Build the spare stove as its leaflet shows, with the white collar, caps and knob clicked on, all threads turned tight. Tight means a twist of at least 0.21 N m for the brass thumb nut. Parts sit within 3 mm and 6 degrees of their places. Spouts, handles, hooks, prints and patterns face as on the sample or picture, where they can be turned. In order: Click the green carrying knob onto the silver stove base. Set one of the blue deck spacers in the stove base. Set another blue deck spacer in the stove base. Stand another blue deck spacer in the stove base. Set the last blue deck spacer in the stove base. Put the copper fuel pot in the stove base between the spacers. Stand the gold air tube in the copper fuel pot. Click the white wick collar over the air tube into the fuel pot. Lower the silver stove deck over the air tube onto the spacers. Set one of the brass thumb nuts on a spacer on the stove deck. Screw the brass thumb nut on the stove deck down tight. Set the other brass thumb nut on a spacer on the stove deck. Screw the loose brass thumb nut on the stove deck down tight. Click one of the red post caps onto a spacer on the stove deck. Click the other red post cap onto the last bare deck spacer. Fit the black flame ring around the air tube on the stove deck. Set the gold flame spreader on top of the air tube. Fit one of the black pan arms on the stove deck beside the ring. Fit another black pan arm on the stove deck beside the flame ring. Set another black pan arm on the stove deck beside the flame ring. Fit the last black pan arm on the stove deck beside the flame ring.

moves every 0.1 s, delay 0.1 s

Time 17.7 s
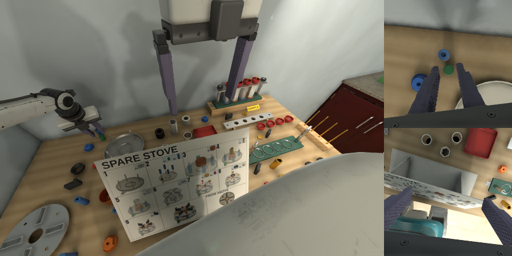C548 R507543306500600500591500541128e580489309 L383622349484595526585500553031e399532261 E476549

L500509500
L500514500
L500516500
L500513501
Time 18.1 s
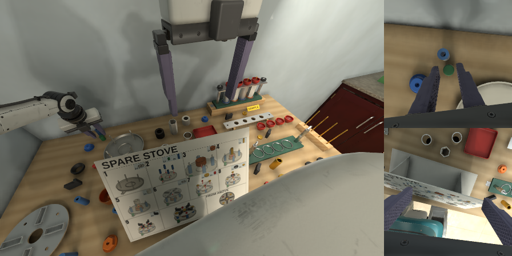C548 R507543306500600500591500541128e580489309 L383627349484595526585500553031e400536262 E476549

L500508501
L500503500
hold
hold
